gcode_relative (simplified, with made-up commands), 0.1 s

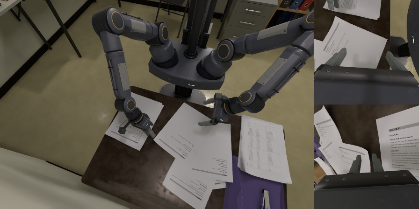R 542 -68 58, 14 51 -85, -22 -82 -53, 30. L 387 152 140, -1 -59 -81, -100 1 0, 110. Base. Camera 778 60 834, -46 -17 -87, -32 95 -1

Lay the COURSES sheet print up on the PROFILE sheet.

T1 G91 G1 X0.6 Y2.8 Z-5.9 A0.1 B0.2 C-0.1 S29.6
